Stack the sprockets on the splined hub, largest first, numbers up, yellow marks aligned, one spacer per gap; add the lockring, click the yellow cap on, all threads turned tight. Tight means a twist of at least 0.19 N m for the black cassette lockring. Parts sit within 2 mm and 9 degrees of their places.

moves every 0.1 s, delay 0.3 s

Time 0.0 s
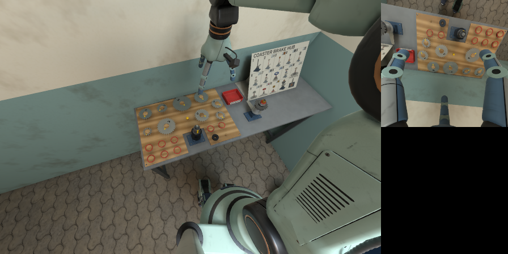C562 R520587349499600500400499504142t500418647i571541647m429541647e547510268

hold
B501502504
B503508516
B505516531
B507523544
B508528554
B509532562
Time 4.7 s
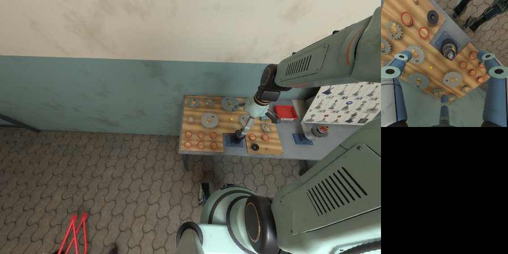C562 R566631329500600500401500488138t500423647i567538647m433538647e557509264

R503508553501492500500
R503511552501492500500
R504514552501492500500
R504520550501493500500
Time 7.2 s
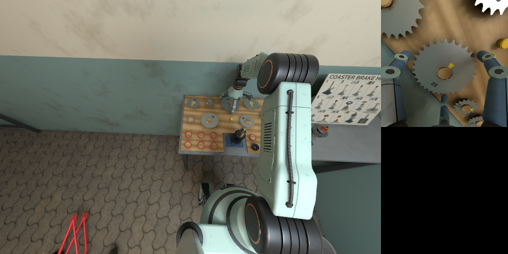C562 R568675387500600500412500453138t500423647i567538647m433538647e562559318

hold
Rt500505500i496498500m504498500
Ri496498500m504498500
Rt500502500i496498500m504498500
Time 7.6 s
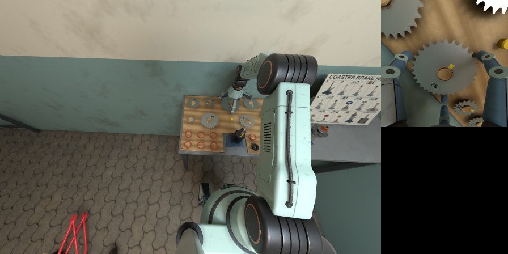C562 R568676387500600500412500453133t500425647i564537647m435537647e562560319

Rt500499501i497498501m502499501
Rt500503501i493496502m506496502
Rt500504501i493495502m507496502
Rt500506500i491495501m508495501
Ri492495501m508496501
Rt500505501
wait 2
R500497500t500508502i489493502m510495502
R500493500t500509502i488493502m511495502
R500486500
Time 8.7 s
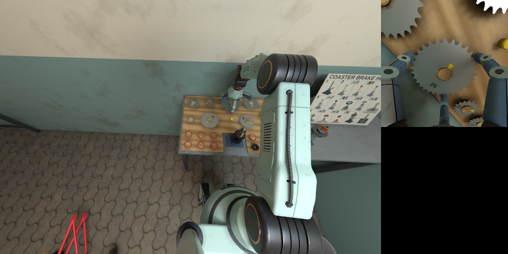C562 R568676387500600500412500453125t500428647i561535647m440534647e562560319

R500478500t500509501
R500463500500503500500
R500451498500506500500
R500446493500507500500
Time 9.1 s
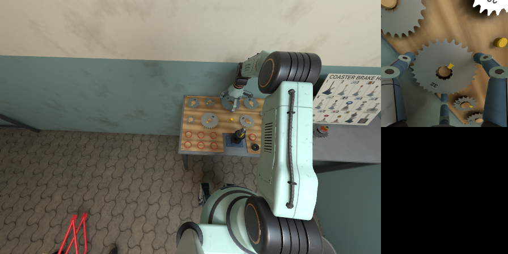C562 R568672387500600500412500453124t500428647i560535647m440534647e562558318

R500449487499507500500
R499455475499507501500
R499463463499507501500
R499473454499507500500
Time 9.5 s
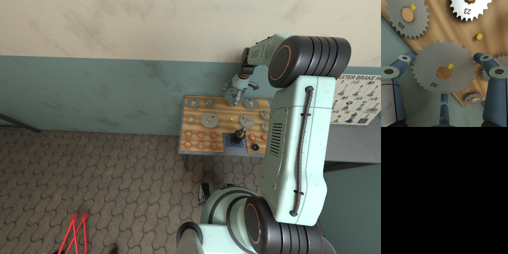C562 R568651386500600501408500460124t500429647i560535647m440534647e562546311

R498482450499507500500
R498488447499507500500
R499493446499508500500
R499496445499508500500
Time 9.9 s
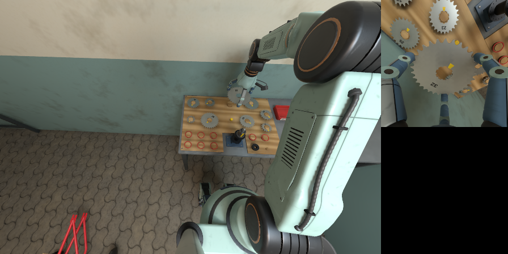C562 R568637369499600501404499470124t500429647i560535647m440535647e561529298

R498498445499507500500i488491502m511494501
R498500445499507500500
R498502446499507500500
R498507452499507500500
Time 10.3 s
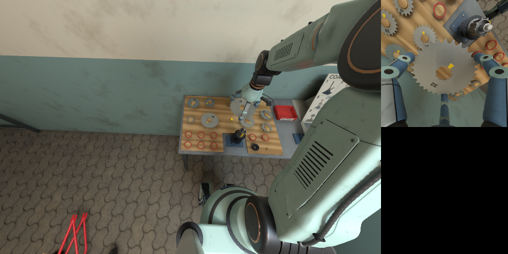C562 R567634346499600501402499482124t500429647i560535647m440535647e559517281

R499514460499506500500
R499519477
R500519492499501500500
R500513500
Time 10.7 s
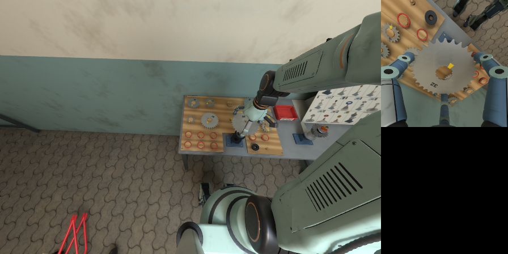C562 R567636324500600501400500492124t500428647i561534647m441534647e558509267

R500506500
R500502500
hold
hold
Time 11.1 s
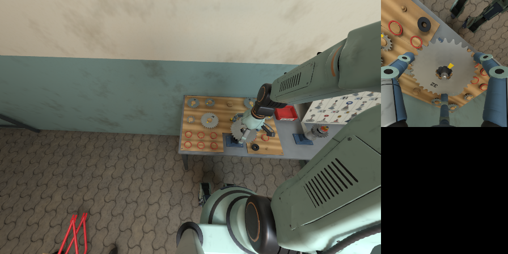C563 R567643320500600500400500494124t500428647i561534647m441534647e558510268

hold
R499500500
R499502500500501500500
hold
R500502500
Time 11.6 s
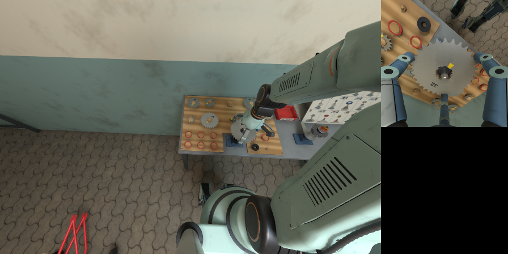C562 R567644320500600500400500494124t500428647i561534647m441534647e558511269

hold
Ri487493502m509494502
hold
hold
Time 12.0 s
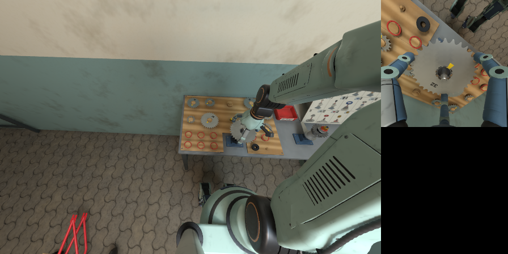C562 R567645320500600500400500495124t500428647i561534647m441534647e559511270

R500502500
R500504501
R500504501
R500503500501500500500
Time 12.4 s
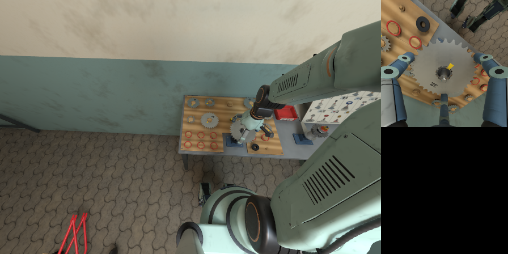C562 R567645320500600500400500495124t500428647i560535647m440534647e559511270

hold
Ri488492502m510495501
hold
hold
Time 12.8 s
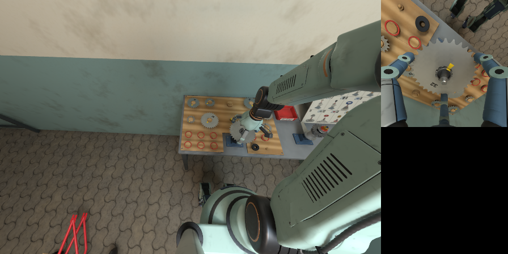C562 R567647320500600500400500495124t500428647i560535647m440534647e559512272

R500503500
R500507500
R500512500
R500515501
R500512500
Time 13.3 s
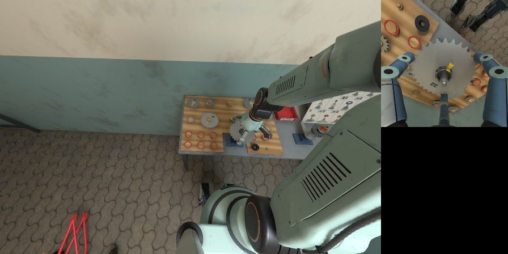C562 R567648320500600501400500495124t500428647i561535647m440534647e559512272

R500507500t501507501i491494501m508497501
Rt500502501i497498501m502499501
Rt500499500i501501500m499500500
Rt500497500i503502500m497501500
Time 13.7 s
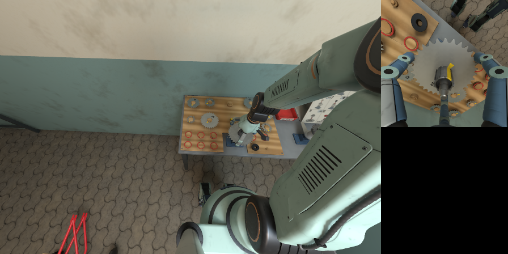C562 R567653320500600501400500495124t500428647i561535647m441534647e560514277

Rt500495500i504502500m496502500
Rt500494500i506503500m493504500
Rt500496500i504502500m495503500
Rt500499500
hold
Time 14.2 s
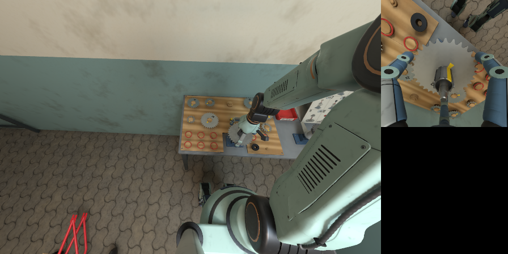C562 R567653320500600501400500495131t500425647i564537647m438535647e560515278

hold
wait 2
R500495500
R500488500t500506500i494497500m504498500
R500480500t500512500i489494500m510495500
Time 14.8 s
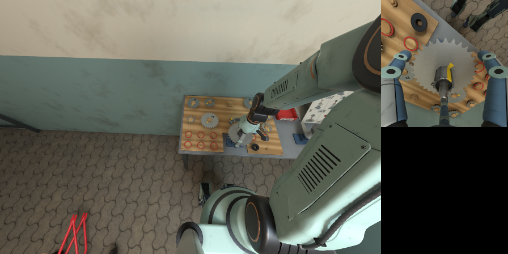C562 R567653320500600501400500495140t500422647i568539646m433538647e560515278

R499474500
R493466501t500508499i490494500m509495499
R485462503t500505499i490494500m509495499
R470475505t500504500i489494500m509495500
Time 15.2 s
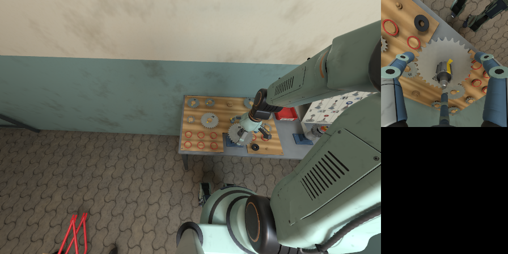C562 R567647320500600501400500495124t500430647i560535647m439535647e559512273

R455491507t500506500i490494500m510494500
R449501508t500508500i490494500m511494500
R448503509t500509500i490494500m510494500
R448506508t500508500i490494500m510494500
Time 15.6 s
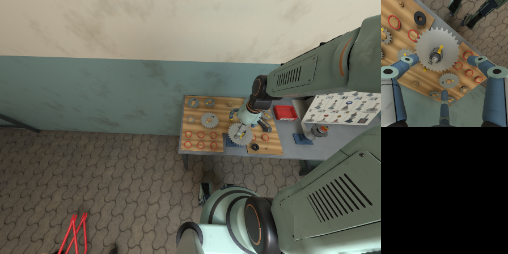C562 R557635322500600501400500495103t500437647i549528647m449529647e556508262

R448509508t500508500i490494500m510494500
R448511508t500508500i496498500m509495500
R449514508t500510500i495498500m504497500
R452519508t500512500i497498500m504498500
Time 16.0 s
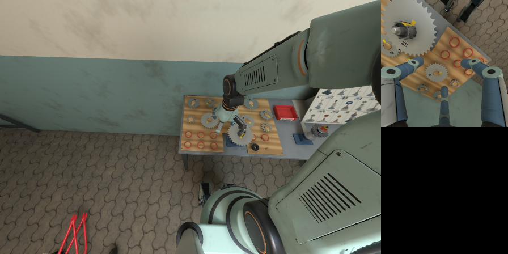C562 R535636325501600500400501495078t500447647i538521647m461523647e550509266

R454524507t500501500i498499500
R458531506500499502500t500503499i493496498m508496498
R463537506t500505500i499500500m501500500
R471544505t500505499i497498499m503498499
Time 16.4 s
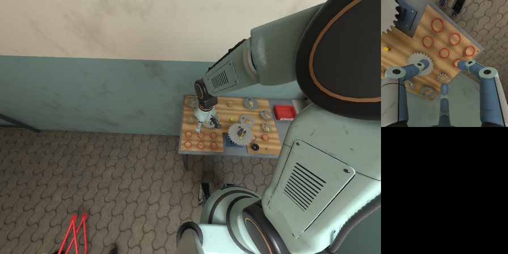C562 R514643328501600500400501495061t500459647i532519647m468519647e542514275

R480547503t500507499i494496498m505497498
R489540501t500502500i502501500m498501500
R496530501i503502501
R500521500t500499501
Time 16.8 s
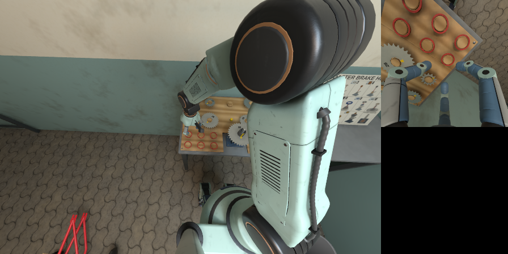C562 R499659330500600500400500494053t500463646i529517646m471517646e530524287

R501514500m497501501
R500507500
hold
hold
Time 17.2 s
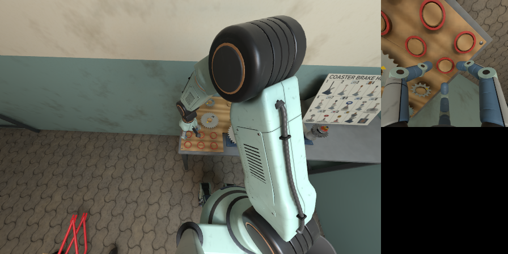C562 R497671330499600500400499494055t500464646i531518646m470518646e525533295

hold
R500505498
R500510496
R500511497
R500509499
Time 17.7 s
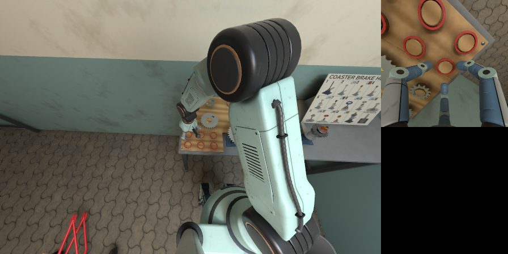C562 R497672330499600500400499494056t500464646i531518647m469518647e524534295

R501506499
hold
R500500500
Rt500506500i495497500m505497500
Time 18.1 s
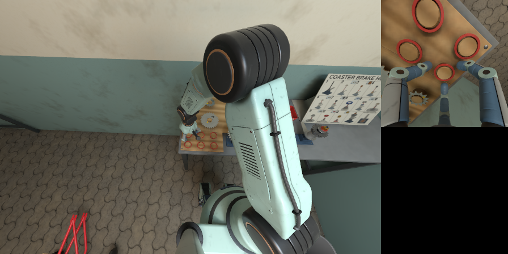C562 R497677329499600500400499494056t500464646i531518647m469518647e523536297

Rt500512500i490494500m510494500
Rt500512500i490494500m511494500
Rt500502499i497498499m504498499
Rt500502499i496497498m504498498
hold
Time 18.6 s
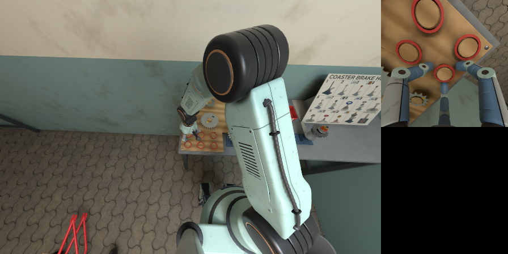C562 R497677329499600500400499494047t500469647i527516647m472516647e523537297

Rt500504499i495498499m504498499
hold
Ri495498499
hold
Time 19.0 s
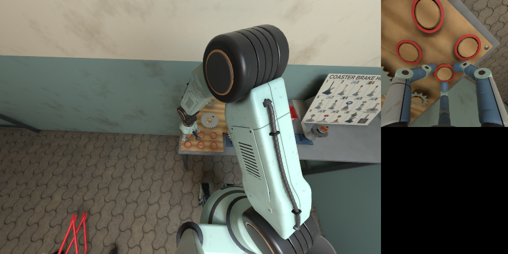C562 R497677329499600500400499494039t500473646i524513646m476513646e523537297

hold
R500497500
R500493500
R500487500
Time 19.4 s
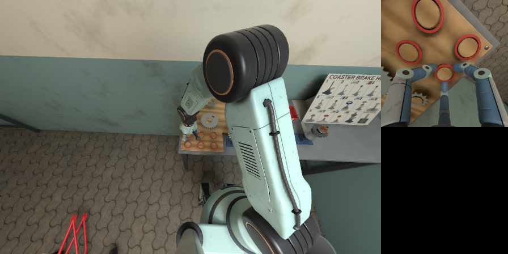C562 R497677329499600500400499494038t500473646i524514647m476513646e523537297

R500481500
R500467500
R501456500
R503451500499500500500
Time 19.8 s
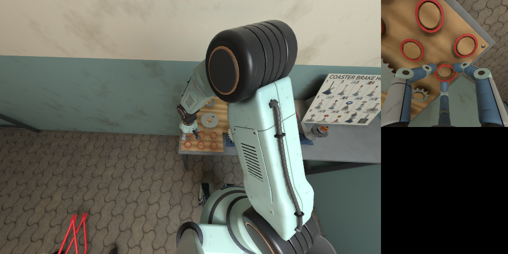C562 R497673329499600500400499494038t500473646i524514647m476513646e524534296

R508451499
R519456498
R529462496
R538471495
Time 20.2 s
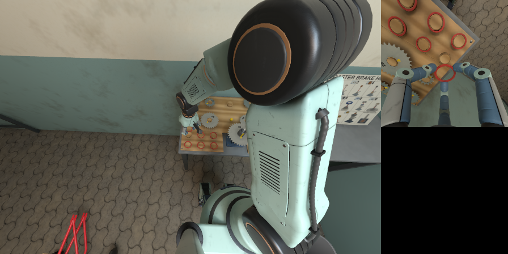C562 R498654329499600500400499494038t500473646i524514647m476513646e529524287

R544478494
R547485494
R549490494
R550494493
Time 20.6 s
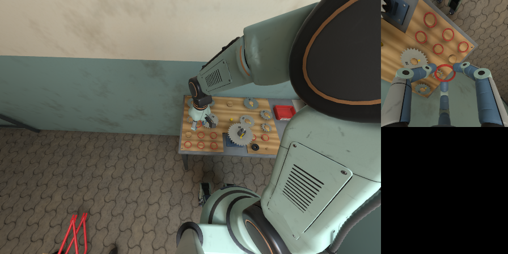C562 R512639327498600500400498494038t500473646i524514647m476513646e540514275

R550497493
R550499493
R551500494499500499500
R551501494
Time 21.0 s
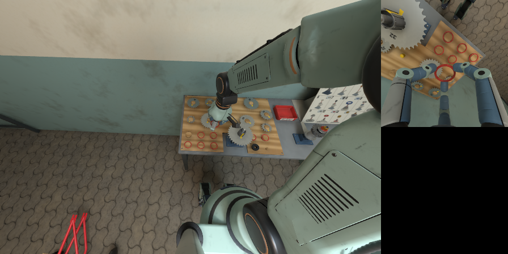C562 R533635324498600500400498494038t500473646i524514647m476513646e549509267

R550502493
R544509494
R536517496
R520520498
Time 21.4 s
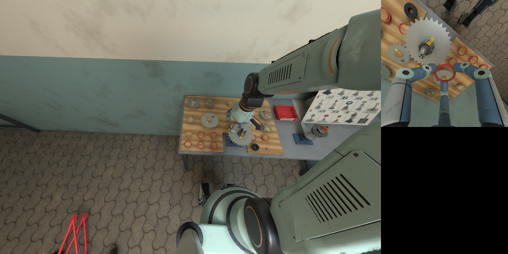C562 R555635322498600499400497494038t500473646i524514647m476513646e554508263

R507519499
R501513500i496496499m505498499
R500507500
R500503500
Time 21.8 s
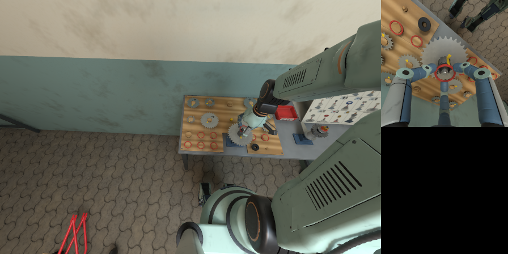C562 R567641320498600499400498494038t500473646i524514647m476513646e558510267

hold
Ri494498498m503498499
hold
hold
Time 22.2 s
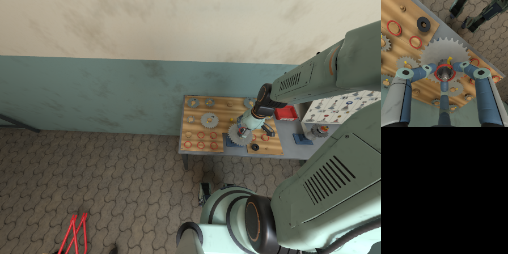C562 R567644320499600499400499494038t500473646i525513647m477513647e559511270

R500501501499500501500
R500502501
R500502501
R500502500
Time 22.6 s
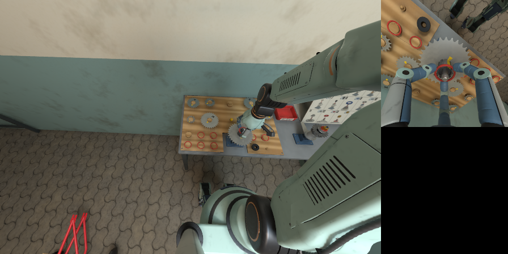C562 R567644320499600499400498494038t500473646i524514647m476513647e559511270

hold
hold
hold
R500503500
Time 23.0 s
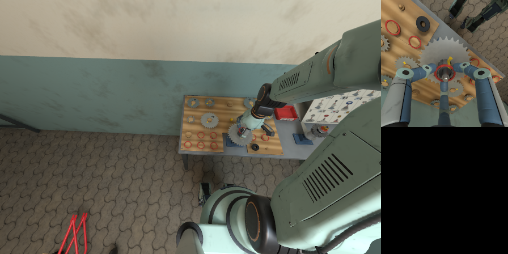C562 R567645321498600498400498494038t500473646i524514647m476513647e559511271

R500507499
R500512499
R500514500
R500511501t500501500m504499499
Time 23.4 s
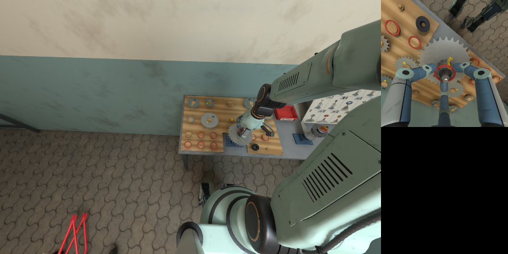C562 R567646321498600498400498494036t500474646i522513646m477513647e559512272

R500506500m503499499
R500502500500500500500t500498501i501500500m500501500
Rt500493501i506503501m494504501
Rt500489501i509505501m491506501
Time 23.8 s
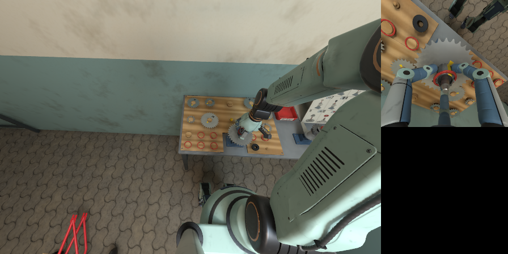C562 R567651320498600498400498494032t500476645i521512646m479512646e560514276

Ri509505501m491505501
Rm494503500
hold
hold
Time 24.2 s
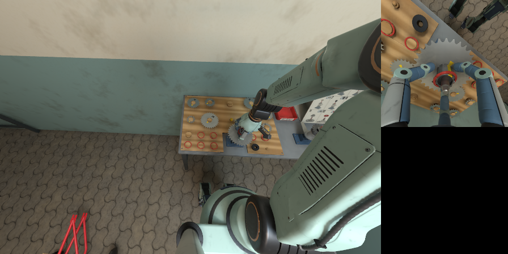C562 R567651320498600498400498494046t500468647i527515646m474516647e560514276

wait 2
R500495500t500505500i495497500m504498500
R500489500
R500487500499498499500t500505500m504498500
R500488500498494498500t500505500i496497500m504497500
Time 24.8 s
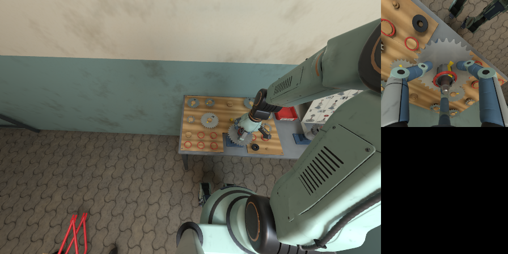C562 R567651320498600498400498494055t500465647i531518647m469518647e560514276

R500490501498489496500t500502499i497499499m502499499
R499492501497485494500t500504499i495497499m505497499
R499493500496483494500t500502499i497499499m502499499
R499493500496482494500t500503500i496498499m504498499
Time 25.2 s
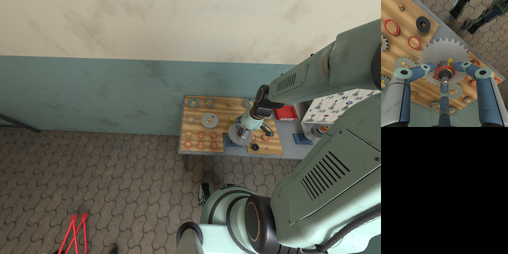C562 R567646320499600497401499490044t500470647i526515647m474515647e559512272

R500493500497482493500t500498501i501500501m499501501
R499494501497482493500t500501500i497498499m503498500
R496496501496482494500t500499501i502501501m499500501
R494498501496484494500
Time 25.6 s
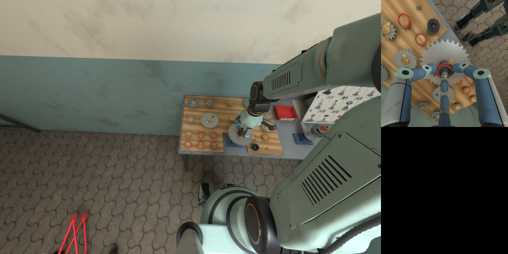C562 R567642320509599493406506466036t500474646i522513646m477513646e557511271

R495499500498487495500
R496499500499491497500
R497499500499495498500
R499500500499497499500
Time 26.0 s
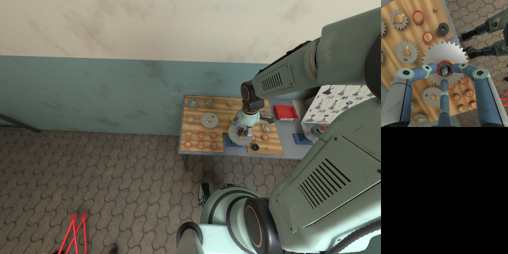C562 R566640320521597492419512442036t500473647i522513646m478513646e554511271

hold
R500500500
hold
hold
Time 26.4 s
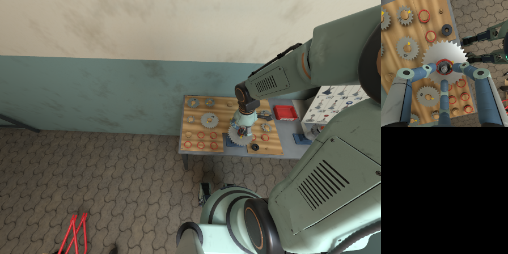C562 R565640320525597493426514435037t500473647i523513647m477513646e553511271

R501504500
R502507499
R502509499
R502508499
R502505499
R501502500
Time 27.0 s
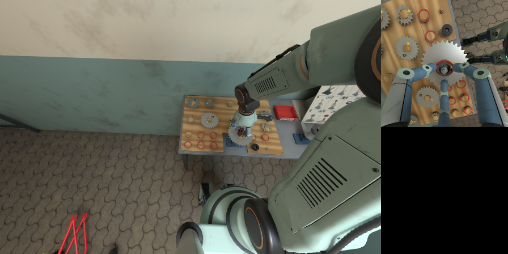C562 R565642320525597493426514434037t500473647i523513647m477513646e553512272

hold
Rt500507500i495497500m505498500
Rt500503499i498499499m502499499
Rt500506498i493496498m506497498
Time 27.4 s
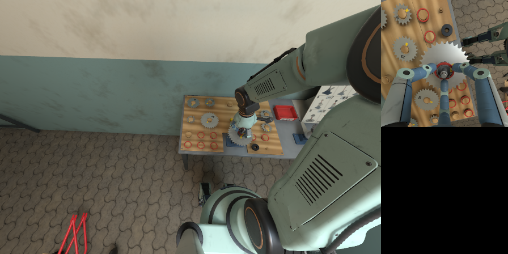C562 R566644320525597493426514434037t500473647i523513647m477513646e553513274

Ri494497497m505497498
Rt500506498i493496497m506496498
Rt500503499i494497498
Rt500502500i495497499m504498499
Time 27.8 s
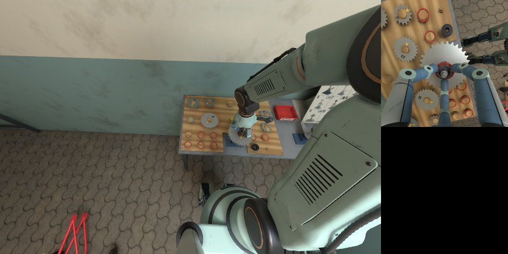C562 R566644320525597493426514434031t500477646i521512646m480512646e553512274

Ri494497498m505497498
Rt500503499i493497498m506497498
hold
R500500500
R500499500i493496497
R500498501t500502499i494497498m505497498
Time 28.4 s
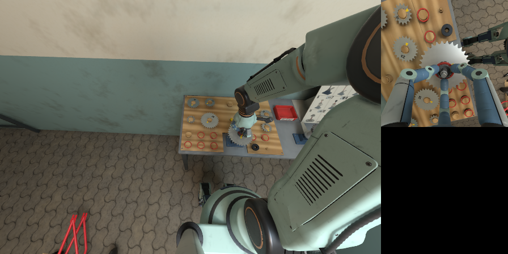C562 R566644320525597493426514434028t500479646i520511646m481511646e553512274

R499498501i496498498m504498498
R499497500m504498499
R500496500t500502500
R501496500
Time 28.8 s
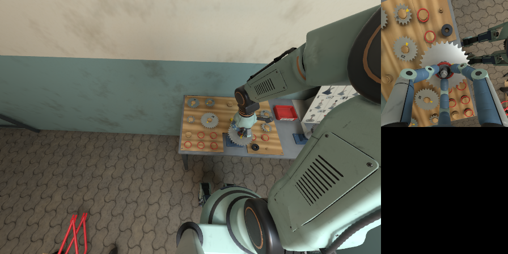C562 R566643320525597493426514434028t500479646i520511646m481511646e553512273

R500496500
R500497500
R500499500501500501500
R501500500501500502500
